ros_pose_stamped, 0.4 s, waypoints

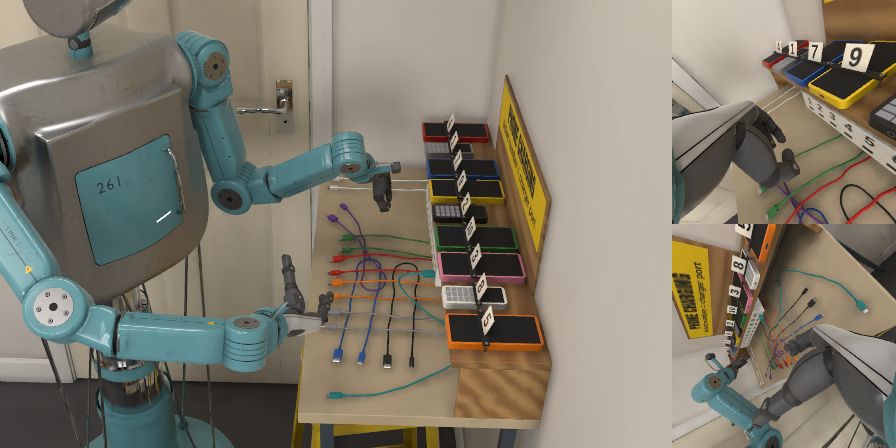R 433 124 201, -59 78 21, 35 48 -80, 96, tips 15 -12 123, 21 106 124, 4 106 125. L 305 517 113, 26 16 -95, 53 -85 0, 5, tips 18 -32 107, 18 -62 108, 6 -43 74. Base. Camera 1206 -675 1072, -55 62 -56, 75 66 0
right_pose: {position: {x: 0.4329, y: 0.1244, z: 0.2006}, orientation: {x: -0.509, y: -0.372, z: 0.016, w: 0.776}}
right_gripper: {position: 0.0960}
right_thumb: {thumb_x: 0.0151, thumb_y: -0.0120, thumb_z: 0.1231}
right_index: {index_x: 0.0212, index_y: 0.1057, index_z: 0.1242}
right_middle: {middle_x: 0.0041, middle_y: 0.1063, middle_z: 0.1253}
left_pose: {position: {x: 0.3050, y: 0.5168, z: 0.1126}, orientation: {x: -0.949, y: -0.273, z: -0.150, w: 0.041}}
left_gripper: {position: 0.0053}
left_thumb: {thumb_x: 0.0181, thumb_y: -0.0321, thumb_z: 0.1070}
left_index: {index_x: 0.0178, index_y: -0.0615, index_z: 0.1081}
left_middle: {middle_x: 0.0059, middle_y: -0.0432, middle_z: 0.0741}
base: {forward: 0.0000, left: 0.0000, turn_left: 0.000}

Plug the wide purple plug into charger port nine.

right_pose: {position: {x: 0.4325, y: 0.1248, z: 0.2008}, orientation: {x: -0.509, y: -0.372, z: 0.016, w: 0.776}}
right_thumb: {thumb_x: 0.0150, thumb_y: -0.0120, thumb_z: 0.1231}
left_pose: {position: {x: 0.2956, y: 0.5172, z: 0.1113}, orientation: {x: -0.983, y: -0.098, z: -0.153, w: 0.013}}
left_gripper: {position: 0.0074}
left_thumb: {thumb_x: 0.0182, thumb_y: -0.0317, thumb_z: 0.1069}
left_index: {index_x: 0.0179, index_y: -0.0635, index_z: 0.1081}
left_middle: {middle_x: 0.0058, middle_y: -0.0433, middle_z: 0.0738}
base: {forward: -0.0002, left: 0.0002, turn_left: 0.000}
